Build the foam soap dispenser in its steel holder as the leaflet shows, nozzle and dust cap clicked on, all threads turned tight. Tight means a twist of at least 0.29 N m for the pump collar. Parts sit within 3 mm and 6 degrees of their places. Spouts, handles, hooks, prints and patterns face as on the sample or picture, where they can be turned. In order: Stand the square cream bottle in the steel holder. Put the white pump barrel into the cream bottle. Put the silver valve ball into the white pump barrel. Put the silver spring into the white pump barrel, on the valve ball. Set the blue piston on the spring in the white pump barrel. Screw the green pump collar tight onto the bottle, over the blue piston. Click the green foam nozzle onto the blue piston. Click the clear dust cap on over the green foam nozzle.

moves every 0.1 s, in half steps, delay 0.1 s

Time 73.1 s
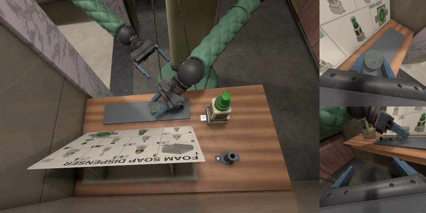C566 R481665365566527430427501432110e360585469 L474660314431561461451500587045e587634436

L518422506500496500500e490498514
L534412509500490500500e467494543
L550412513500486500500e446488569
L562416514500482502500e456486569
L570418514498482500500e479488555
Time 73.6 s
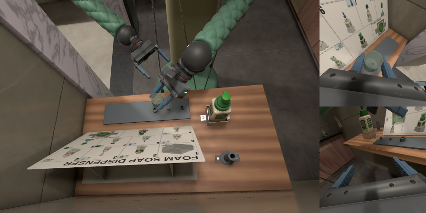C566 R481665365566527430427501432110e360585469 L482640316434561456444500583045e580632448

L576422512500482500500e493488544
L578424512500482500500e495488538
L580428510500482500500e497488536
L578432510500482500500e491490532
L576438508500484500500e475488533
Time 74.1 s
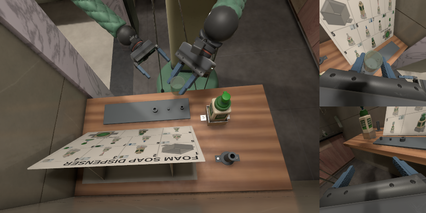C566 R481665365566527430427501432110e360585469 L502621319442561446432500573045e580629458

L568446504500486500500
L556458501
L544470497498496500500
L534482495e496502498
L522488495500498500500e478500501
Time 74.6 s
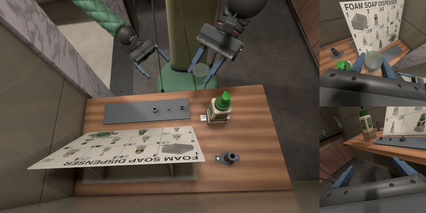C566 R481665365566527430427501432110e360585469 L517610319447560441426500567045e578628461

L512494498e478500501
L504496500
hold
hold
hold
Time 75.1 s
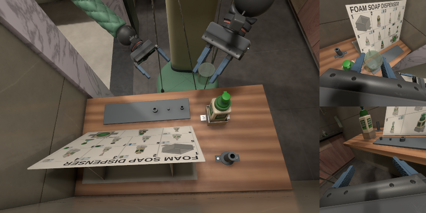C566 R480665365566527430427501432110e360585469 L518609318447561441425500567045e576628461

L518498492
L533500479
L551500463e493510468
L563504452e483512464
L561508454e497510464
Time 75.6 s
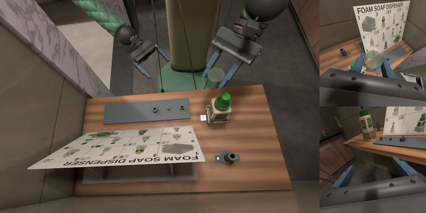C566 R481665365566527430427501432110e360585469 L528609311447561441426500567045e576630455

L549514467e519508473
L530522481e518504492
L514528496
L504532502
L502532502
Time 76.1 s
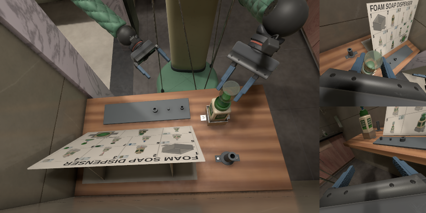C566 R481665365566527430427501432110e360585469 L534616306447561441425500567045e580630453

L502532502
L502530502
L502530502
L502526502
L502520502
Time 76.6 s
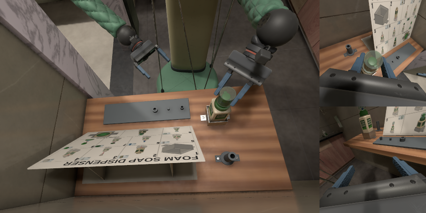C566 R481665365566527430427501432110e360585469 L534624306447561441425500567045e580629457

L502514502500500500496
L502512500
L500512500
L500518500500500500500e506500500
L500522498
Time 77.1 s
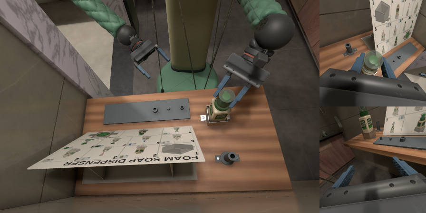C566 R481665365566527430427501432110e360585468 L534626306447560440425500567046e581629457

L500522498
hold
hold
L500514500
L502508500502500500516
L502506500
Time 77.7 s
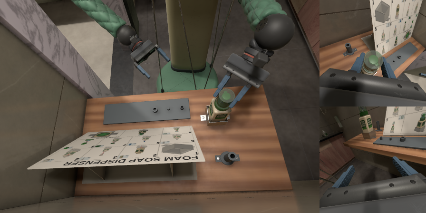C566 R481665365566527430427501432110e360585469 L534626306447560440425500567046e581629457

hold
hold
L502494506
L510486514
L519478522
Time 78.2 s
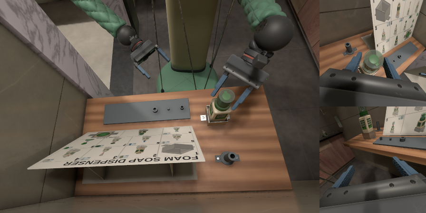C566 R481665365566527430427501432110e360585469 L535626307447561441425500567062e581629458

L531466529
L541458533
L557452519e542496503
L568448498e553504479
L573450480
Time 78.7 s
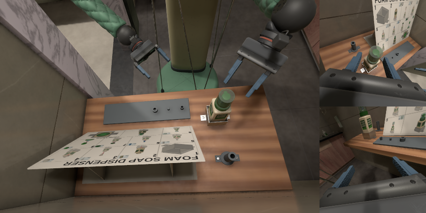C566 R481665365566527430427501432110e360585469 L546616311447561441425500567062e590628460

L569456470
L557464470
L541474477
L524484487
L514492496
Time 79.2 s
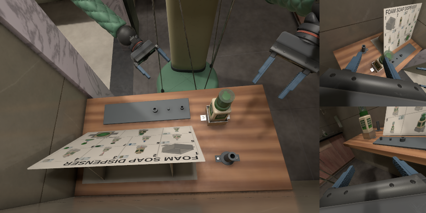C566 R481665365566527430427501432110e360585468 L559608305447561441425500567062e599630449

L506496500
hold
hold
hold
hold
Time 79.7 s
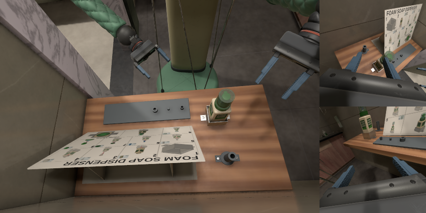C566 R481665365566527430427501432110e360585468 L559607304447561441425500567062e599630449

hold
hold
hold
hold
hold
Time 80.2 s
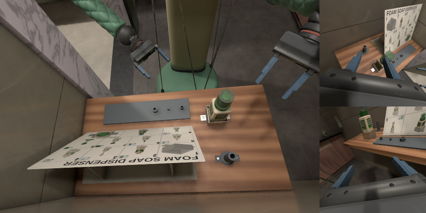C566 R481665365566527430427501432110e360585468 L559607304447561441425500567062e599630449

done
